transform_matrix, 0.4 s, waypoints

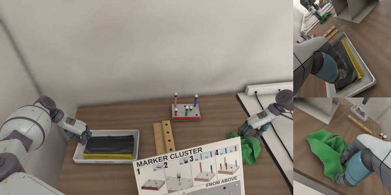R 570 -393 24, 0 5 -100, 17 98 5, 32, tips 21 32 153, 30 84 154, 6 85 154. L 726 453 105, 7 -1 -100, 30 95 1, 0, tips 20 -51 152, 30 -65 155, 6 -63 154. Base. Camera 28 240 931, 73 -14 -66, -24 -97 -6
right matrix: -0.985 0.170 0.001 0.570 0.170 0.984 0.046 -0.393 0.007 0.046 -0.999 0.024; gripper: 0.032; thumb: 0.021 0.032 0.153; index: 0.030 0.084 0.154; middle: 0.006 0.085 0.154
left matrix: -0.950 0.304 0.072 0.726 0.304 0.953 -0.011 0.453 -0.072 0.011 -0.997 0.105; gripper: 0.000; thumb: 0.020 -0.051 0.152; index: 0.030 -0.065 0.155; middle: 0.006 -0.063 0.154
base: 0.000 0.000 0.000

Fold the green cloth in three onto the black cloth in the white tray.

right matrix: -0.985 0.171 -0.001 0.570 0.171 0.984 0.044 -0.393 0.008 0.043 -0.999 0.023; gripper: 0.022; thumb: 0.022 0.041 0.151; index: 0.030 0.078 0.153; middle: 0.006 0.081 0.154
left matrix: -0.950 0.304 0.071 0.726 0.304 0.953 -0.011 0.454 -0.071 0.011 -0.997 0.105; thumb: 0.021 -0.054 0.152; index: 0.030 -0.063 0.154
